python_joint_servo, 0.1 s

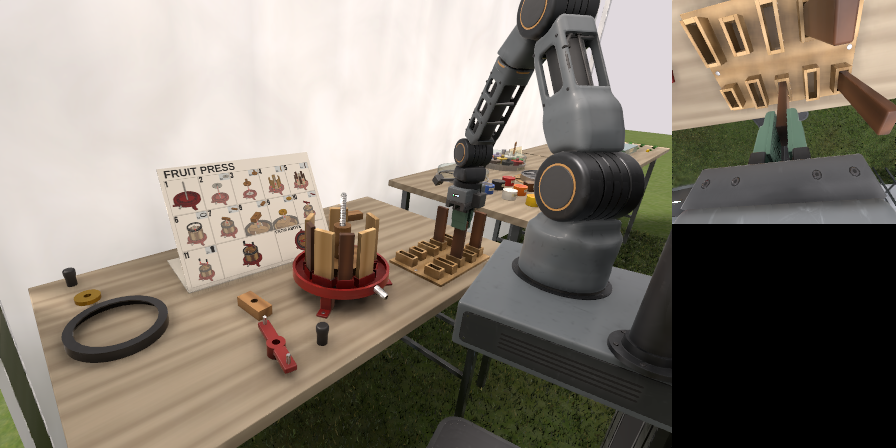R joints 43 24 130 0 26 -30, 308 -232 129, 0 0 -100, -23 -97 0, 11. Torso joints 519. Base. Camera 58 719 500, 52 -76 -38, -82 -58 3
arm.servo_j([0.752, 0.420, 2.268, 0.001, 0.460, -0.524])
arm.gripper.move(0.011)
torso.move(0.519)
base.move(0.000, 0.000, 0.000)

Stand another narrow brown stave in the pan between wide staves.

arm.servo_j([0.752, 0.382, 2.271, 0.001, 0.493, -0.525])
arm.gripper.move(0.007)
